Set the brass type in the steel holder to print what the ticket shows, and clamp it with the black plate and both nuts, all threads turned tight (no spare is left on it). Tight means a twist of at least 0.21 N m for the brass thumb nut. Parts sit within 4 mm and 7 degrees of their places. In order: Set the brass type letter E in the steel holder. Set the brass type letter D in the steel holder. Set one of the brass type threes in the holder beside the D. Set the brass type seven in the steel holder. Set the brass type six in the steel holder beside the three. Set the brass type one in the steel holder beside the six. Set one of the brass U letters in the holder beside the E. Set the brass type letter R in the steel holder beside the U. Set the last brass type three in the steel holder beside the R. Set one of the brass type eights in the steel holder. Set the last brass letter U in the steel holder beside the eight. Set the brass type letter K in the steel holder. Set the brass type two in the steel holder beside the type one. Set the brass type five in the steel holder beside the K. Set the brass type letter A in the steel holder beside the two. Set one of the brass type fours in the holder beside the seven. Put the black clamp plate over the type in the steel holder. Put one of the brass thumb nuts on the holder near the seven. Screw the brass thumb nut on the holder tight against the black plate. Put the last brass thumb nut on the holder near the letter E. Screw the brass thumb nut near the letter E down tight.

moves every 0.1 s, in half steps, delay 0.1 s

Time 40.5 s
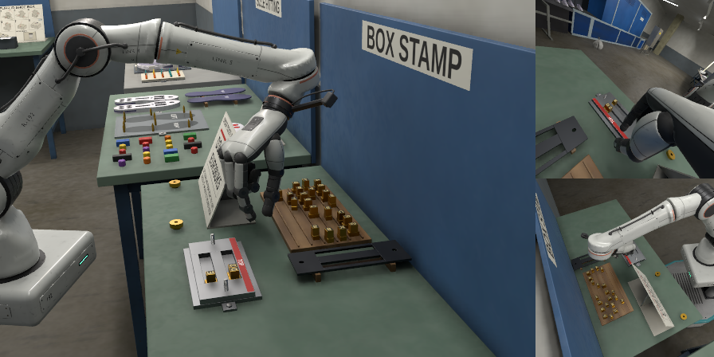C520 R490615517504599485424493435005t522547677i522586678m508560602r486556591l469556580e409538536

R548490574502430502500m500501502r500501502l500500502
R546494569502430500500m500501501l500500503
R542498565500432498500
R542500571500432496500l501499502
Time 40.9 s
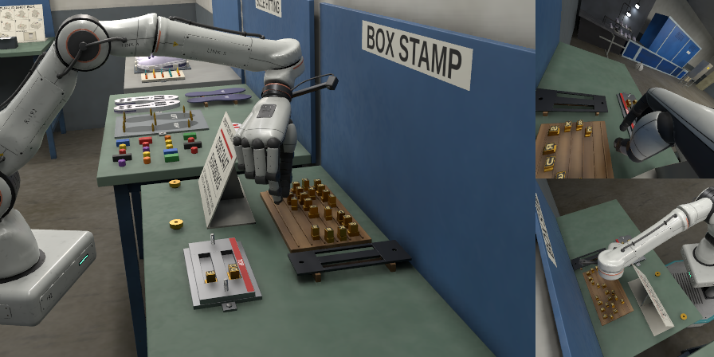C520 R502614535508599489473492404006t522547677i523586679m508561605r486557594l469556583e403535545

R540502577500434496500
R533506591502440494500
R525512609502446492500
R512514620504462490500i499500500
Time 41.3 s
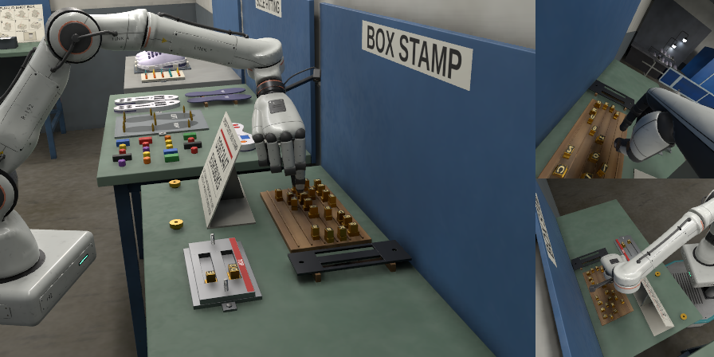C520 R510615554513599494519491402006t522547677i523586679m508562605r486557594l470555585e398533549

R502518626506478492500
R494522622506494492500
R488526614508504492500
R487522586508506494500
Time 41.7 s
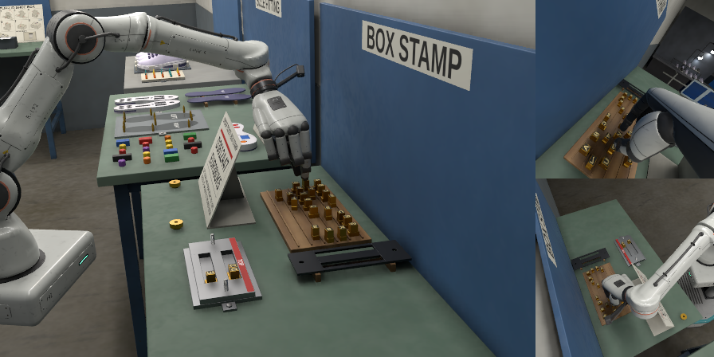C520 R511620581519598498531492405006t522547677i523586679m508562605r486557594l470555585e399538559

R490514554
R495504524
hold
hold
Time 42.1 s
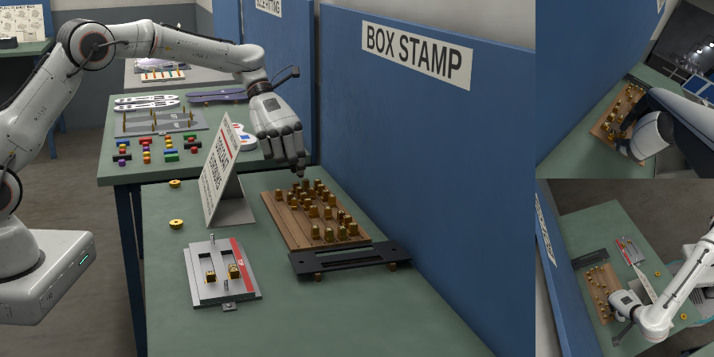C520 R510622592521598500529494404006t522547677i523586679m508562605r486557594l470555585e400540563

R498498496502500498500
hold
hold
hold
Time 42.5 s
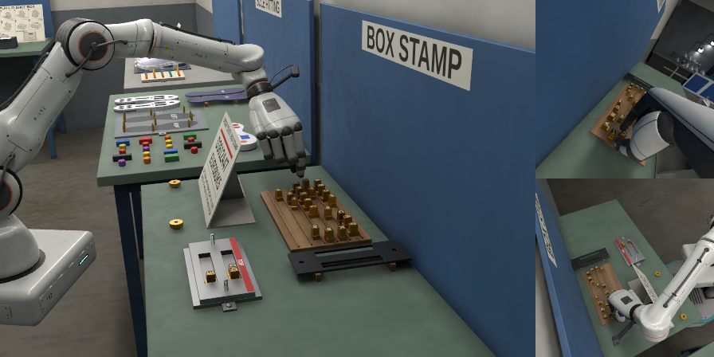C520 R510622592521598501529495404006t522547677i523586679m508562605r486557594l470555585e400540562

hold
hold
hold
R498496498
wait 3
R506500496t500498500i500502500
R514504494
R520512495
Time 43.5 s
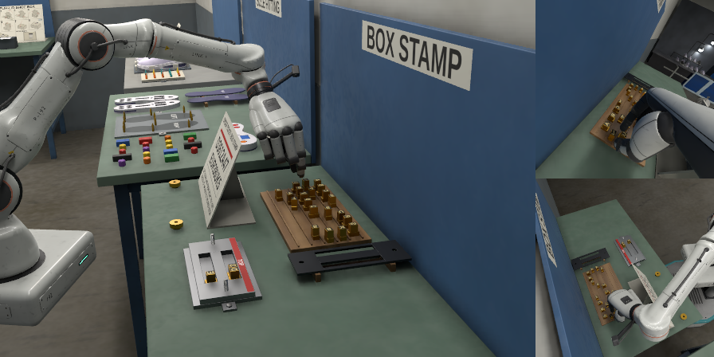C520 R511622591521598501529494404007t521546677i523587678m508562605r486557594l470555585e401541563

R520516495
R512518496500498500500
R504520498
R498514498
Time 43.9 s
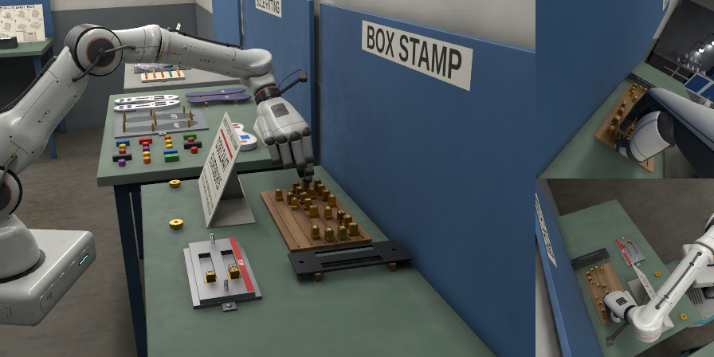C520 R515627591521598501530495405009t521545677i523587678m508562605r486557594l470555585e404543563

R496510498t500504500i500496500
Rt500506500i501494500
hold
Rt500502500i501494500
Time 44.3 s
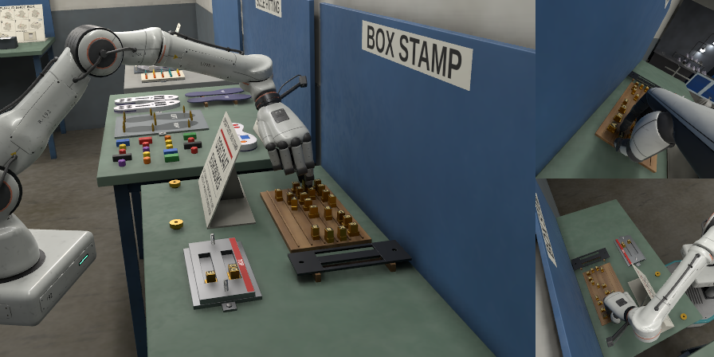C520 R515629591521598501530494405004t521548677i523584679m508562605r486557594l470555585e404543563

Rt500503499i499496499
Rt501506498i500494498m501500496r500501496l500501497
Rr500500496l501500496
R498488498t501508498i501493498m501500495r500500496l501500496
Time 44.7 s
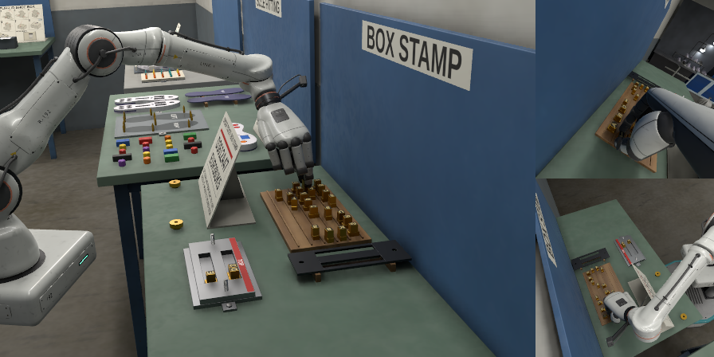C520 R515629591521598501530494405002t521549677i523582679m509562603r486557592l470556583e404543563

R498476496m500500495r500500496l501501496
R498462490500502500500r500500496l500501497
R499454478500504500500m500500496r500501496l500501497
R498456448500506500500m500501496l500501498
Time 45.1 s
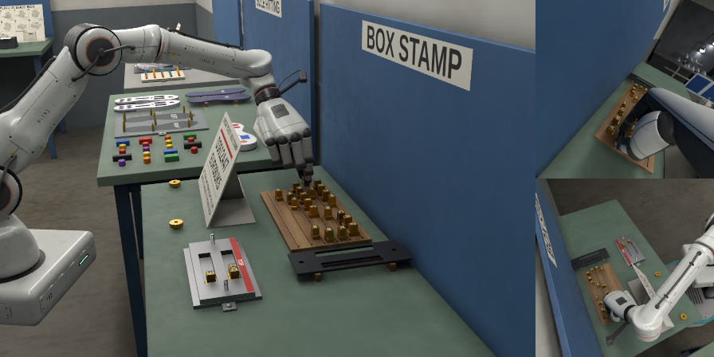C520 R515623590521598501529494404002t521549677i523582679m509562598r486557587l470557578e403542562

R497464418500510500500
R495474396500514500500r499502498l500501499
R492476382500520500500
R488478378500526500500
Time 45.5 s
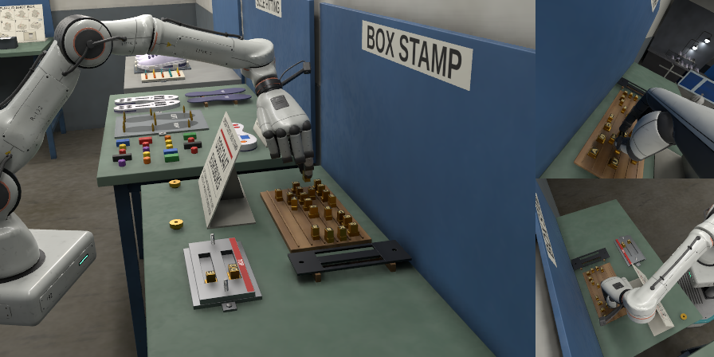C520 R514617571521598499520495402002t521549677i523582679m509563594r486558584l469558576e400535553

R482480381500532500500
R474486387502540500500
R465490393502546498500
R457496401502554498500
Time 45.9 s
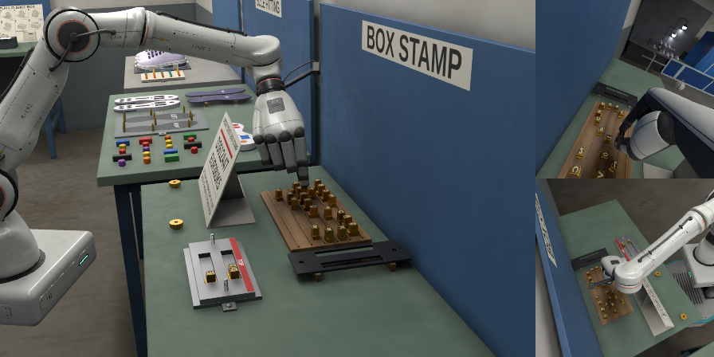C520 R511613548521598497499497400002t521549677i523582679m509563594r486559584l469558576e399532546

R451500410504560496500
R443504418506564496500
R438506430506566496500
R436508442506564496500
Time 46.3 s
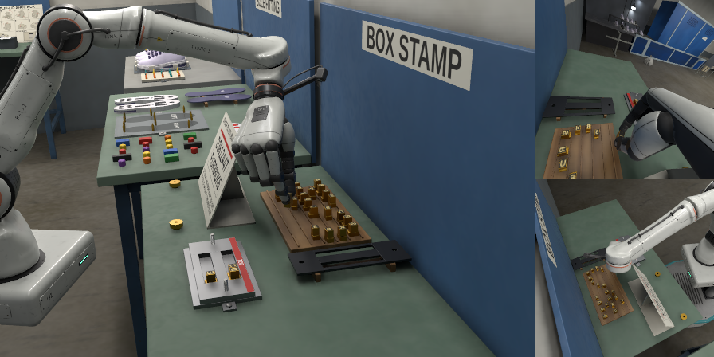C520 R499614526522597491452503412002t521549677i523582679m509563594r486559584l469558576e399531538

R434512450508564496500
R427514454508566494500
R423516456508566494500
R425518460508562494500
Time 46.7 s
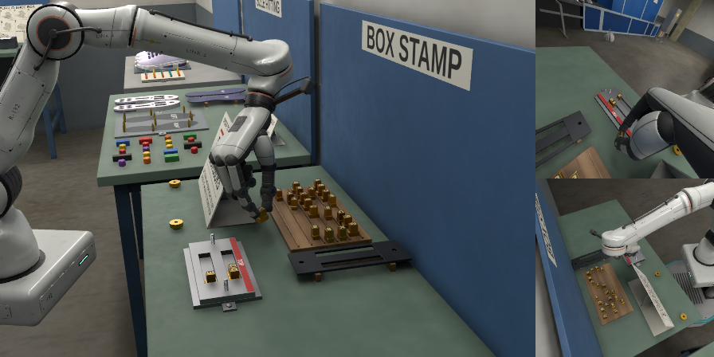C520 R487616516522597487421510440002t521549677i523582679m509563594r486559584l469558576e397529534

R431522464510556494500
R449520474508540496500
R467516483504526498500
R482508493502514500500
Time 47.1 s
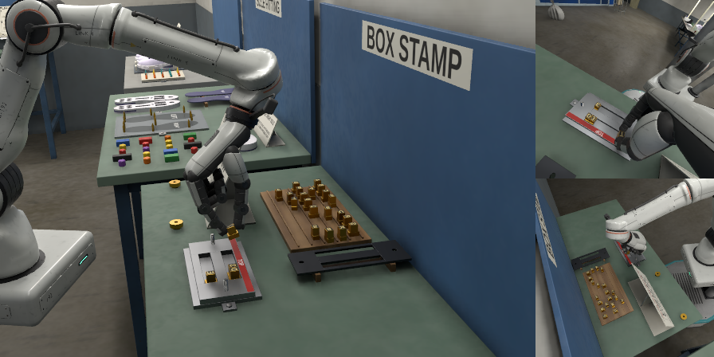C520 R473621509522596485405517476002t521549677i523582679m509563594r486559584l469558576e391525528

hold
hold
hold
hold
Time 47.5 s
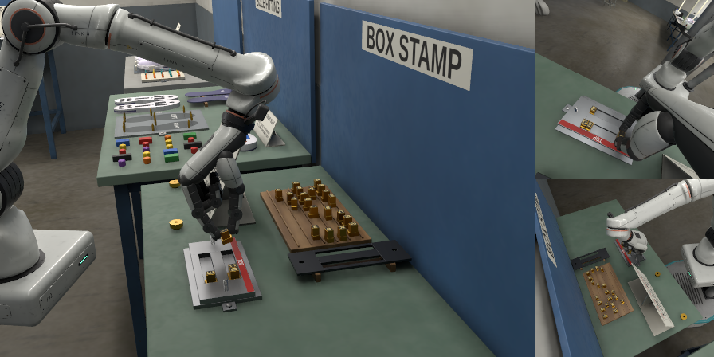C520 R471622508521597484403518482002t521549677i523582679m509563594r486559584l469558576e391525527

hold
R498504500
R496512502
R496520502
R498520500
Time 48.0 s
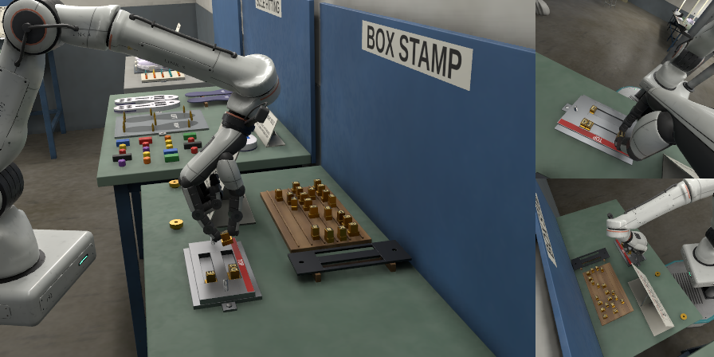C520 R471624508520597484403517482002t521549677i523582679m509563594r486559584l469558576e391526528

R498516500
R496508500500500500500
R496504498500500502500
R496500498500500504500
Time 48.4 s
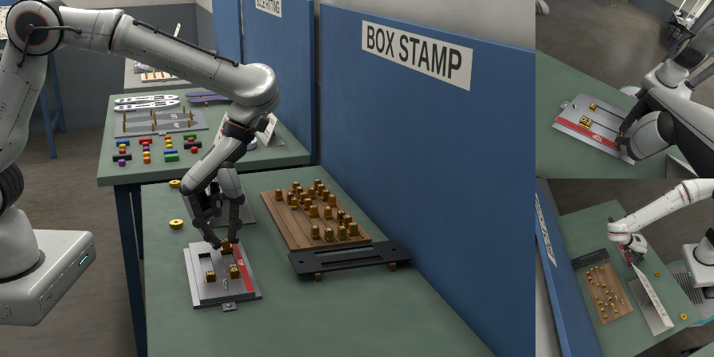C520 R471627508520597484403517482002t521549677i523582679m509563594r486559584l469558576e393526528

R500498500498500512500
R506498500493500522500
R512502502493500528500
R512506502493500528500
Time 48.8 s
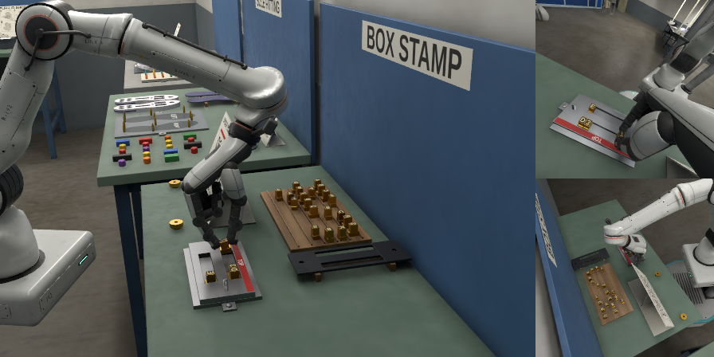C520 R471627508511598482402508482002t521549677i523582679m509563594r486559584l469558576e398529528

R506506502495500516500t500507499
R502508504
R498504504500500500500
R498506504
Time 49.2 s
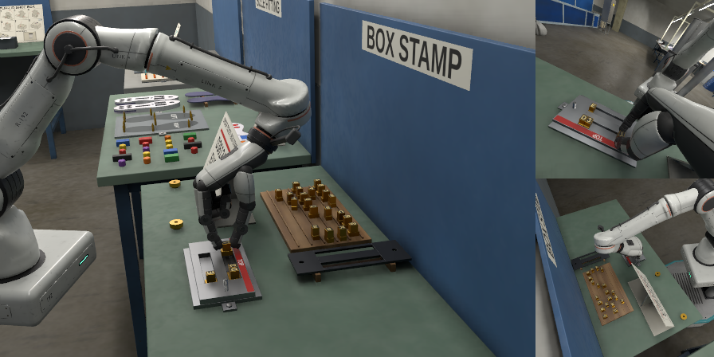C520 R472629509499598479402495482002t521549677i523582679m509563594r486559584l469558576e407536529

hold
R498502500
hold
hold
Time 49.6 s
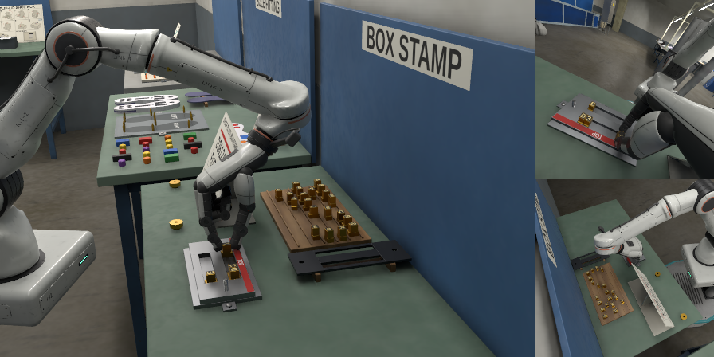C520 R472629509499598479402495482002t521549677i523582679m509563594r486559584l469558576e407536529

hold
Rt500504499i500497499
R498502500t500499500i500499500
Ri500501500
R498498500t500498500i500501500
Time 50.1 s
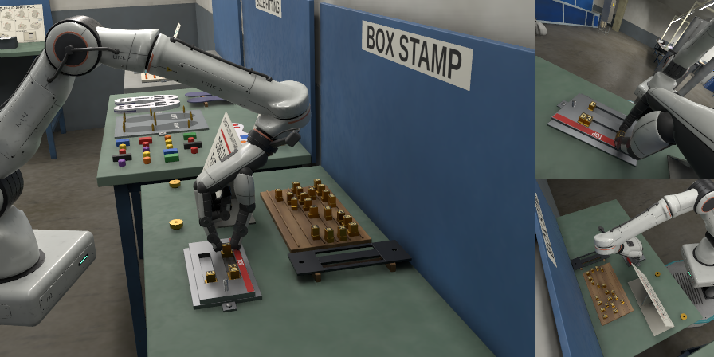C520 R472630509499598479402495482003t521549677i523583679m509563594r486559584l469558576e407536529

R498490500t500497500i500502499
R500478500t500496500i500503500
R508464506500494500500t500496500i499505500m500500503r500499503l500499502
R522458515502486498500t501500500i499502500r500501505
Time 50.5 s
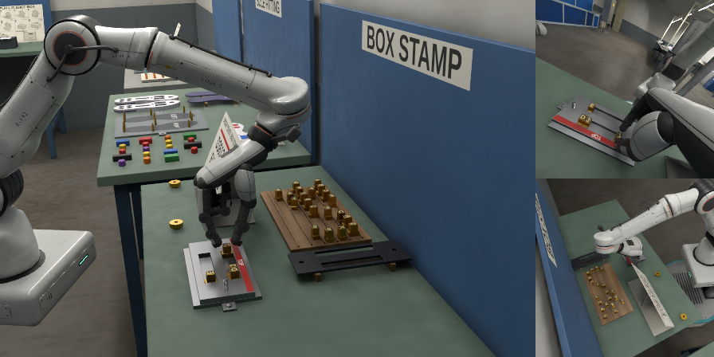C520 R473625510499598480402495480009t521545677i523586679m509563595r486559584l469558576e407535530

R547462532504472496500m500500503r500500505l500499502
R567470544506458496500m500500503r500501505l500500502
R572480550506446496500t500501499r500500503l500500502
R570484550504438496500m499500503r500500503l501500502
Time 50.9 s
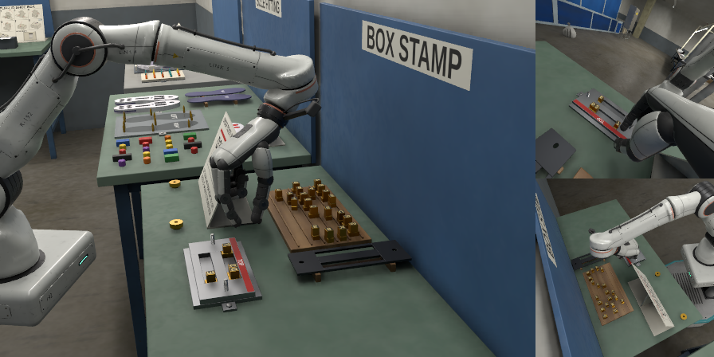C520 R486619519506599485412498452008t521546677i522587679m509563599r486559591l469557580e409538535

R564488550500434496500i500499500m499500503r500499502l501500502
R561492548498432494500m500500503l501500502
R557494548498432494500m500500503r500499501l500500502
R555494548498432494500m500500503r500499501l500499502
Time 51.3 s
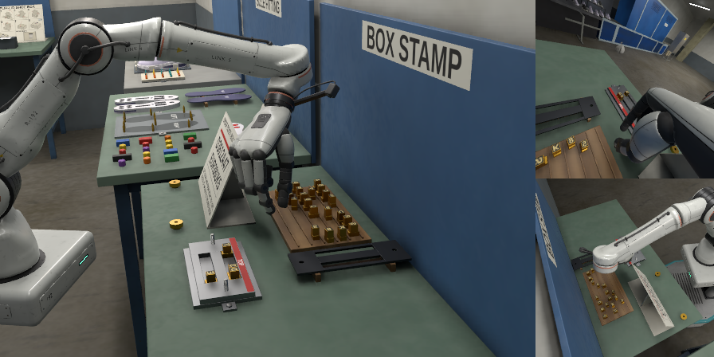C520 R500617530514598490446499416007t521546676i522586679m509563603r486558593l469557582e407537541

R553500548496434492500r500499501
R552506550496434490500m500499502l501499501
R554516554494436488500l501499501
R550520554494440488500l501499501
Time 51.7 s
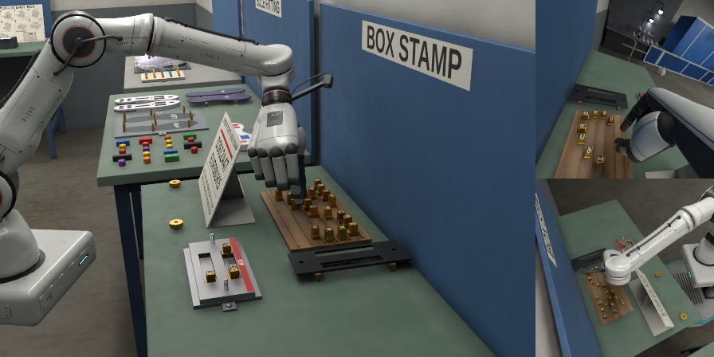C520 R511618540521598494486497401006t521547676i522586679m509562605r486557594l469556584e403535544

R537520543496456490500
R523512527500472490500
R510504512
R502500502500496496500
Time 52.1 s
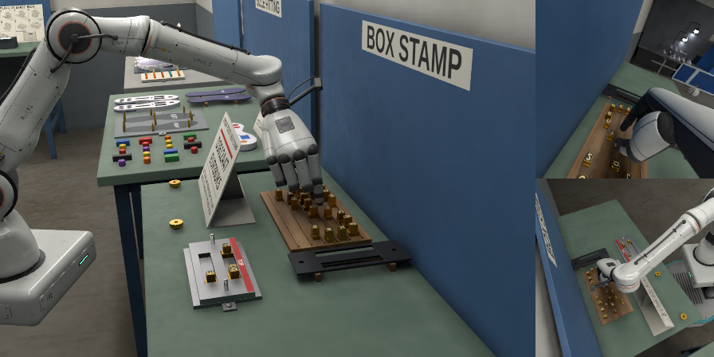C520 R519622548528596499514495401006t521547676i522586679m509562606r486557594l470555584e400533546

R498500498500498498500
hold
hold
hold
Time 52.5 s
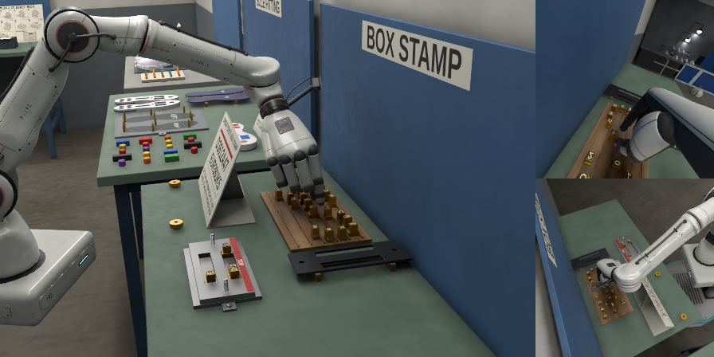C520 R519622548529596499515494401006t521547676i522586679m509562606r486557594l470555584e399533546

R506500496t500498500i500502499
R514504494
R520512491500498500500i500502500
R522516491
R514518494
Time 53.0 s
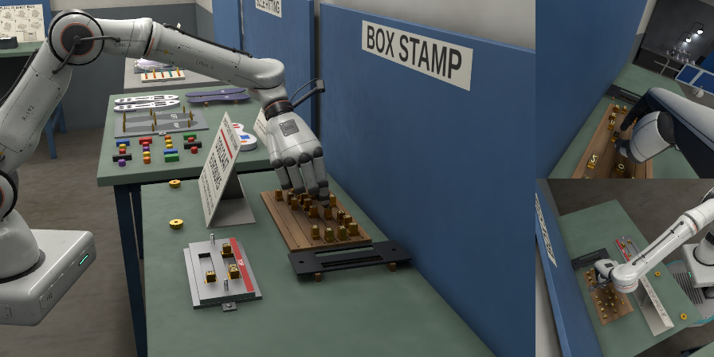C520 R523625547528596499516494401009t521545676i522588678m509562606r486557594l470555584e403535546

R504518496
R498514498
R496510498t500502500i500497500
Rt500504500i500495500
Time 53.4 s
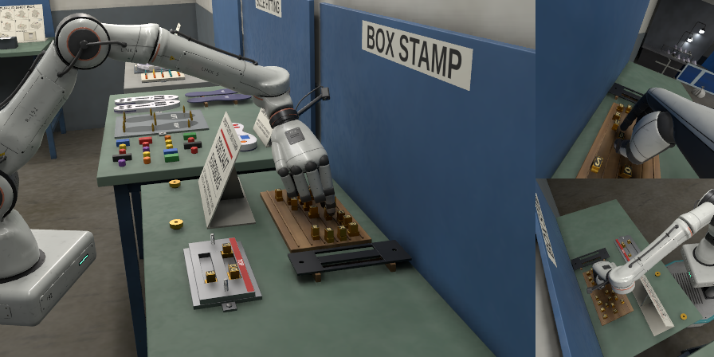C520 R525628547528596499516494401009t521545676i522588678m509562606r486557594l470555584e404536546

R498500498t500504500i500495500
Rt500504500i500494500
Rt500504500i501494500
Rt500502499i500497498m500500499r500500499
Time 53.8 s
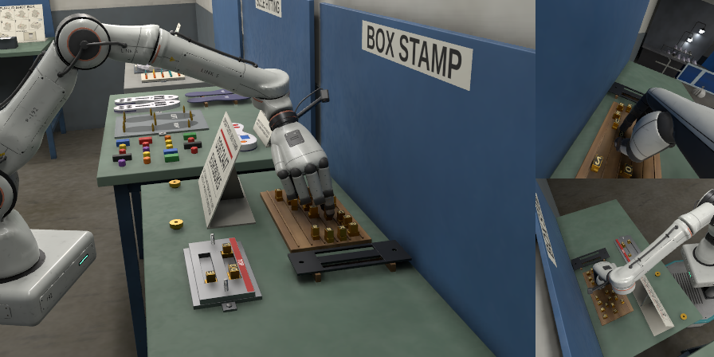C520 R524629547529596499516494401003t521548677i522583679m509562606r486557594l470555584e404536546

R498496500t501504499i501495498m500500495r500500496l500501497
R498488500i501496498l501500496
R498476498500498500500t501507499i501494499m500500495r500500496l501501496
R492462490500494502500m500500496r500500496l501501496
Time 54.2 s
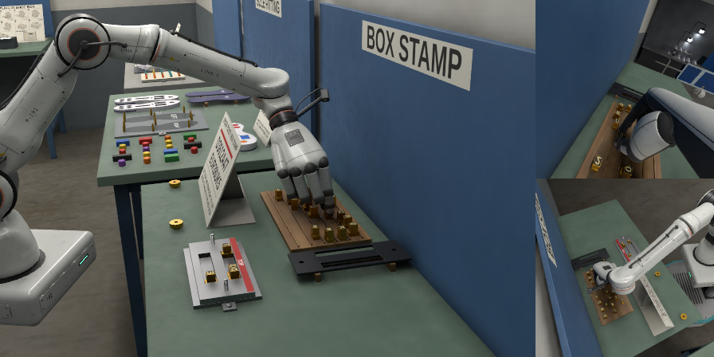C520 R524628547529596499516494401003t521548677i523582678m509562601r486557590l470556581e404536546

R485458480500486504500m500500496r500500496
R467466459498470510500m500500496r500501496l500501497
R450480438498454514500
R440488424497442516500
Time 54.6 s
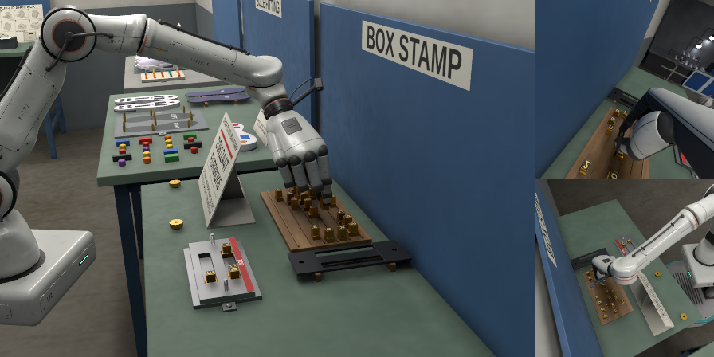C520 R521621542524597501528494404002t521549677i523582679m509562597r486557586l470557577e397530542

R436492420499438516500m500500498r499502498
R440494426502442514500
R448496436504450512500
R454496443504456510500
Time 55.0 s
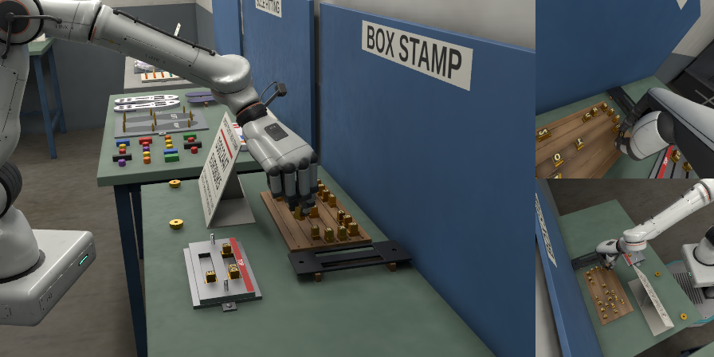C520 R506620525509599509570500429002t521549677i523582679m509563594r486559584l470557576e376519529

R458496447504462508500
R463494455506466506500
R465496457506468506500
R467496457506468506500
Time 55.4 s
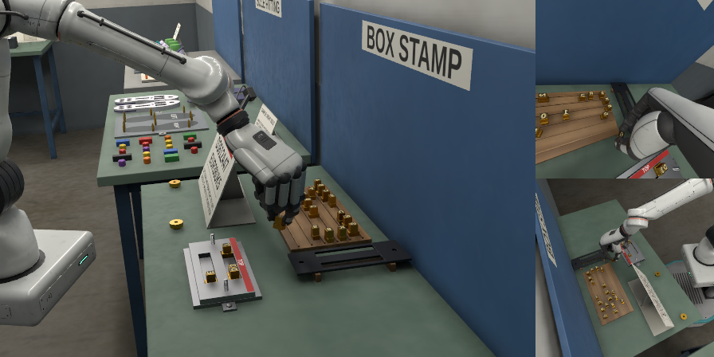C520 R497620515500599514587507452002t521549677i523582679m509563594r486559584l470557576e369518525

R465498457506468506500
R467498459508468504500
R465498459508468504500
R467498459508466504500
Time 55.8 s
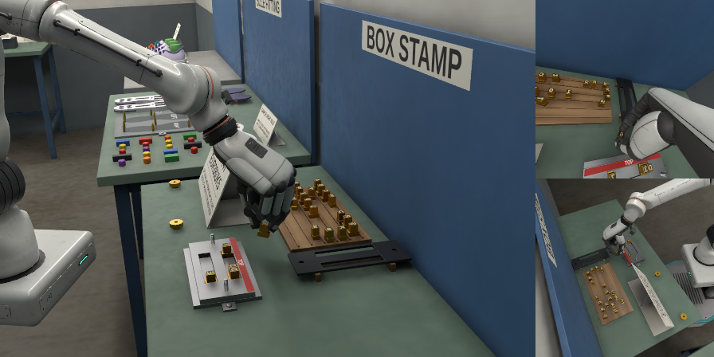C520 R490620506492598518596512475002t521549677i523582679m509563594r486559584l470557576e368518522

R463502455510464504500
R460506449512460506500
R460508449514460506500
R465510459512468504500
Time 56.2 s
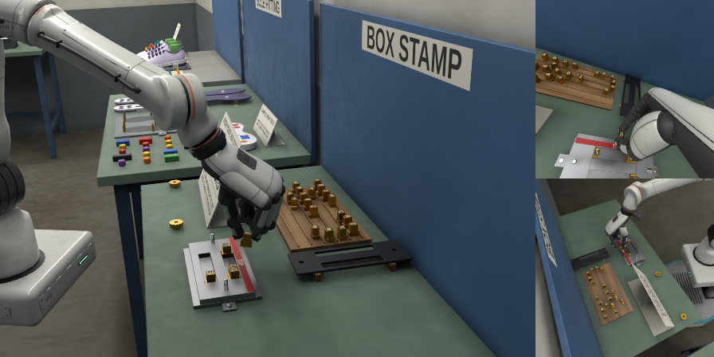C520 R482620496484596521599516503002t521549677i523582679m509563594r486559584l470557576e372519516

R475510469510476502500
R486506486
R494502496502496502500
hold
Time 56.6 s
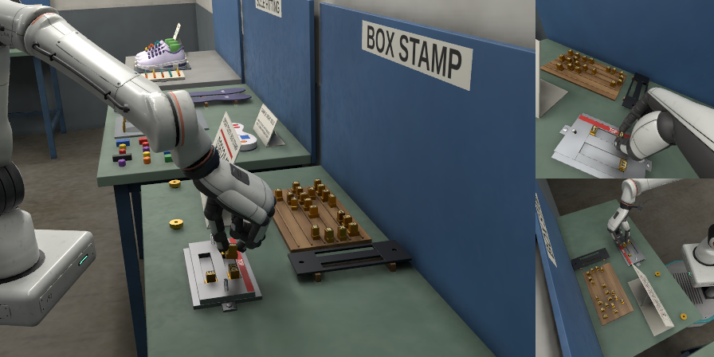C520 R478622491480595524597516518002t521549677i523582679m509563594r486559584l470557576e376520512

hold
hold
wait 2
R498500502
hold
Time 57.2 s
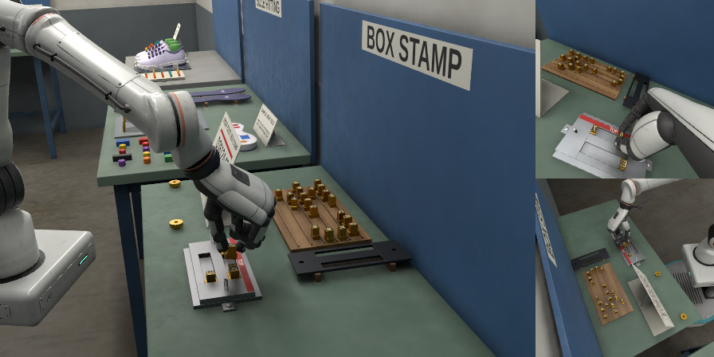C520 R477622491479595524597517518002t521549677i523582679m509563594r486559584l470557576e376520512

hold
hold
R498504500498502500500
R498512498498504500500
R498518498
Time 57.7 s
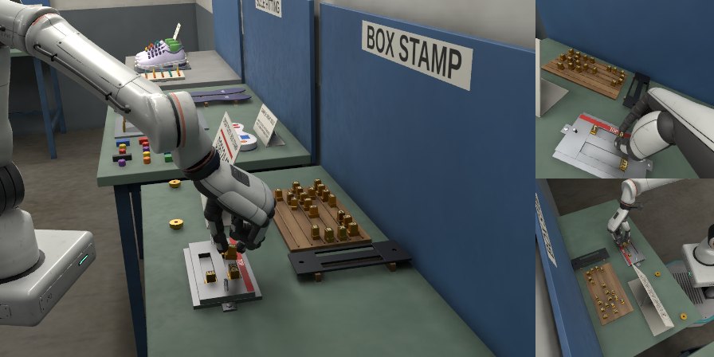C520 R477623491479595523597517517002t521549677i523582679m509563594r486559584l470557576e376520513

R498520500
R500516502
R500510500
R500506500
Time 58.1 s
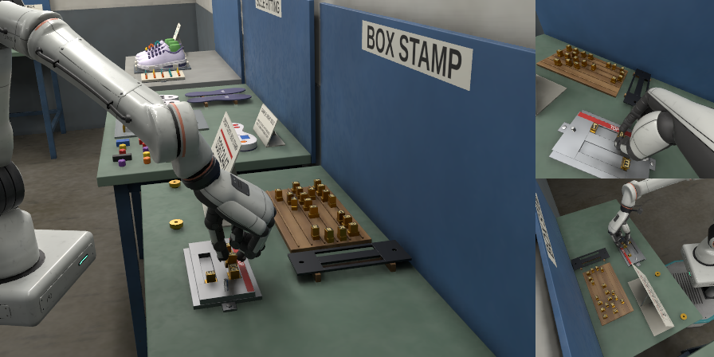C520 R478627491479595524597517516002t521549677i523582679m509563594r486559584l470557576e377521512

R500502500500500496500
R496498500502500486500
R490498500505500476500
R486500498507500472500
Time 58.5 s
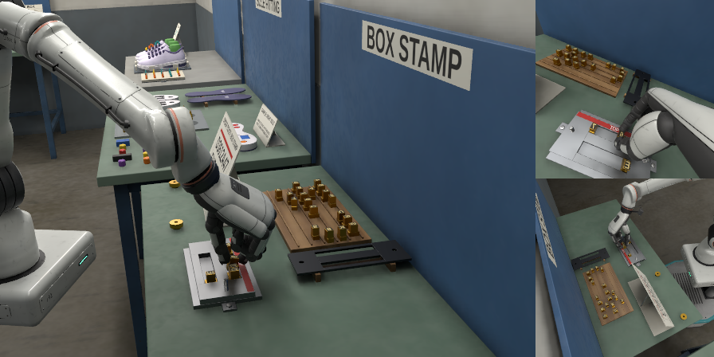C520 R478628491485596525598511517002t521549677i523582679m509563594r486559584l470557576e374520512

R486502496507500472500
R490504496
R496506496502502494500
R500506496
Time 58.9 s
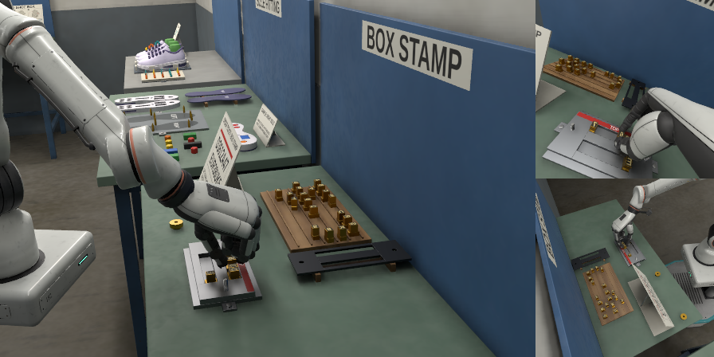C520 R476629490500596528598495517002t521549677i523582679m509563594r486559584l470557576e371519513

R498506496500500500500
hold
R498502500
hold
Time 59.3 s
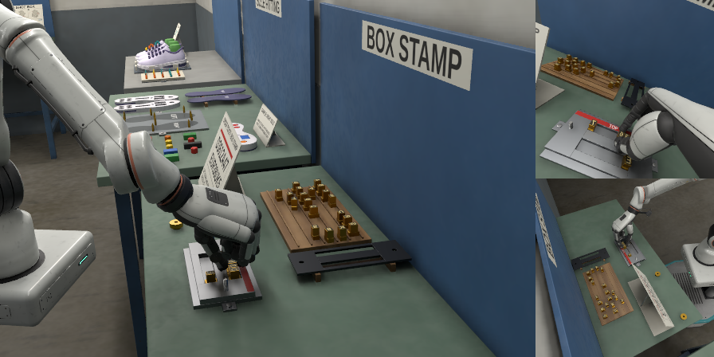C520 R477630490501596528598495516002t522549677i523582679m509563594r486559584l470557576e372519512

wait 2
Rt500503499i500497499
R498504500t499500500i500499500
R498502500t500499500i500501500
R498500500t500498500i500502500
R498492500t500497500i500502499
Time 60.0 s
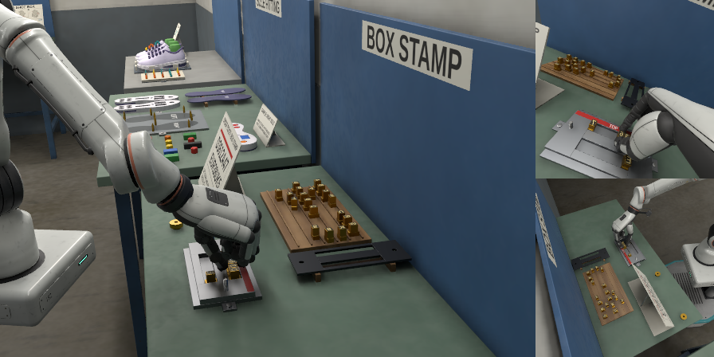C520 R477630490501596528598495517003t522549677i523583679m509563594r486559584l470557576e372519512

R500482502t500496500i500502499
R504470508t500496500i499504500
R511464518498500500500t499500500i499503500m500500503r500499503l500499502
R527470539494498500500i499501500m500501505r500501505l501498504
